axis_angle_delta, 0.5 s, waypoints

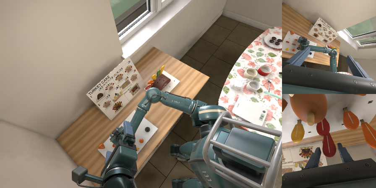R 609 -183 106, 52 -42 -74, 62 78 0, 51. L 449 -24 651, 22 -74 -63, -51 -64 57, 110. Base. Camera 338 65 1114, 9 -47 -88, -100 -4 -8

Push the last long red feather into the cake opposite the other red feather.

right position: 0.4 -0.2 -0.5; rotation: 0.10 -0.65 0.76 0.1
left position: 0.0 0.0 0.0
base: 0.0 0.0 0.0
